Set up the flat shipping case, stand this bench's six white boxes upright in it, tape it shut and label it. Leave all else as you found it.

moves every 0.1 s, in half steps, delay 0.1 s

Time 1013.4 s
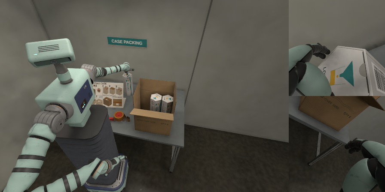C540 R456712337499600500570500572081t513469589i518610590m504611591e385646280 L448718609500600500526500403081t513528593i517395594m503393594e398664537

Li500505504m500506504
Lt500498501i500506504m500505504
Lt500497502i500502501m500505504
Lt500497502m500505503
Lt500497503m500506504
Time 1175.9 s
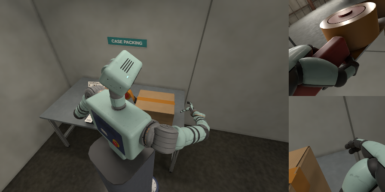C540 R586710464429544555560495580081t513469589i518610589m503610591e579661361 L436704514557517581441576526000t546457586i517464573m504472566e383683421

L511526496t474473477
L507524497499496496500t475474478
L476508504500496498500t475475479
L449488510500498502500t475474478
L456460506503498514500t475474477
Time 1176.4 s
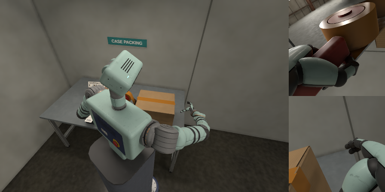C540 R587710464429544555560495580081t513469589i518610589m503610591e579661361 L433710515556517581440575526000t546457586i517464573m505472566e384683424

L482434501504498524500t475474478
L495422497503500528500t475475479i499499469
L503418493504500530500t475475478
L505418493505500529500t475475479
L505418495505502529500t474474477
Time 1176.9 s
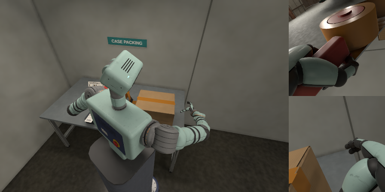C540 R586710464429544555560495580081t513469589i518610589m503610591e579661361 L429693516549527583422555528000t546457586i517464573m505471566e368669421

L503420495505502529500t475474477
L503420495505500528500t474474477
L503418495505500528500t475475478i498499469
L503424495505502528500t474474477
L503454495503502516500t475476480
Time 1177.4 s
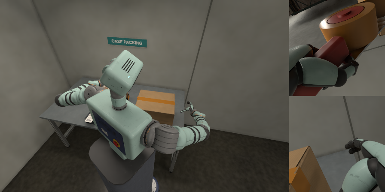C540 R586710464429544555560495580081t513469589i518610589m503610591e579661361 L429672515540536585409527531000t546457586i517464573m505471567e357643424

L503482495t474474477
Lt474474478
Lt475475479
Lt474476480
Lt475475479
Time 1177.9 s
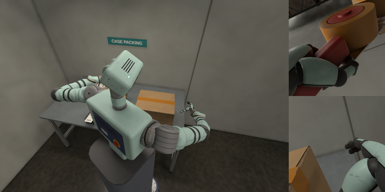C540 R586710464429544555560495580081t513469589i518610589m503610591e579661361 L430669516539537585408523532000t546457586i517464573m505471567e357642424

R501492492500500498500 L497496496498498498500t474474478
R505476475497498486500 L490498502490488492500t474476480
R512458453495498472500 L481502510485478483500t475475479
R512448443494496467500 L478504512482476481500
R512446443494496467500 L476502513480476481500
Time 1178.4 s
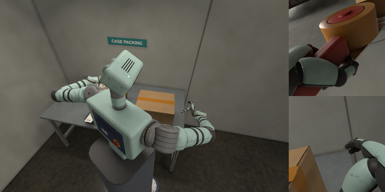C540 R588705458436555554558489581081t513469589i518610589m503610591e588652349 L427670518532540586407532520000t546457586i517464573m505471567e357644423

R510448443494496467500 L476502515480474481500t475474479
R510450443494496467500 L477504517480474481500t475475479
R510450445492496467500 L477504517480474481500t475475480
R510450445492494467500 L476504515480474479500
R512448443491494465500 L476502515480476479500
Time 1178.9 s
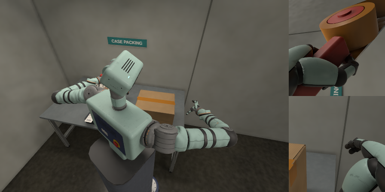C540 R592692443456576548550476583081t513469589i518610589m503610591e596630336 L419673523518551584413548490000t546457586i517464573m505471567e357646422

R512448443491496465500 L476502515482476481500t474474478
R510450443492496467500 L476502515482474481500t475475480
R510450443492496467500e491410475 L476502515480474481500t474474478
R510450445492496467500e486410478 L476502515480476481500t474476481
R510450445491496465500e481416475 L477502517482476481500t475475480
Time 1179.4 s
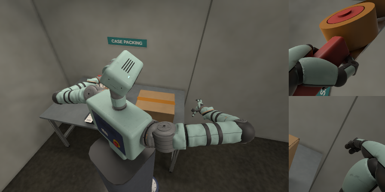C540 R595679428482589541538467586081t513469589i518610589m503610591e595606328 L412676528508564577428557460000t546457586i517464573m505471567e358646424

R512452445491496465500e477422474 L477502517482474481500
R512452445492496467500 L477502517482474479500
R510452445492496467500 L477500517482476479500t475474479
R512452443491498465500e475456454 L476500515482476481500t474476481i497499469
R512452443491498465500e475470444 L476502515482474481500t475474479
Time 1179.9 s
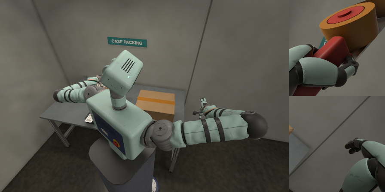C540 R599667414511593535524463590081t513469589i518610589m503610591e589589317 L405679534503575566451558435000t546457586i517464573m505471567e359644427

R511456447492496467500e476478446 L479502516482476481500t474474479
R508474466494498481500 L477502517482476481500t475474479
L477500517482474481500t474474479
R504498497500500498500 L477500519484474481500t474476481
L477502520484476481500t474474479e507478527
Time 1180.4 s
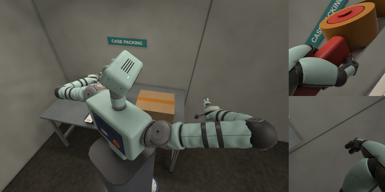C540 R601660405528591532516463592081t513469589i518610589m503610591e585587309 L398681539502586552479551416000t546457586i517464573m505471567e360641433

L477502519482476481500t474476481e507474527
L477500517482476481500t475475481e509476529
L477502517484476481500t474475480e511480528
L475502517484474481500e511476526
L475500517484474481500t475474480i498499469e514478530
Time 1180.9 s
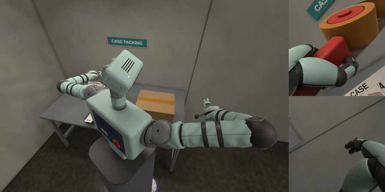C540 R601660405529590532515463592081t513469589i518610589m503610591e585586309 L391685545506593536508536407000t546457586i517464573m505471567e363633442

L475502517485476483500t474476482
L475500517485476483500t475474480
L475502517484474481500t474474480
L475500519484474481500t475475481
L477498517487478484500t474474479
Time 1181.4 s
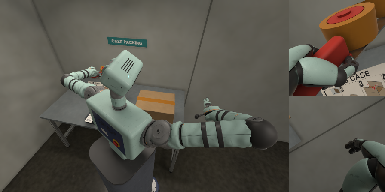C540 R601660405528590532515463592081t513469589i518610589m503610591e585586309 L384688550515596521536515408000t546456586i517464573m505471567e369629451

L485496507494486491500t474476482
Lt475476481
L499492496t475475480
Lt474474479
Lt475475480
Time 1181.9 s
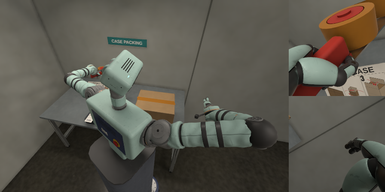C540 R601660405528590532515463592081t513469589i518610589m503610591e585587309 L382688552519597517545507411000t546456586i517464573m505471567e370629452

Lt475476481
L502492498t474474479m501491474
Lt474476481
Lt475475480
hold
Lt474474479
Lt475475480
Lt475476481 B499501499
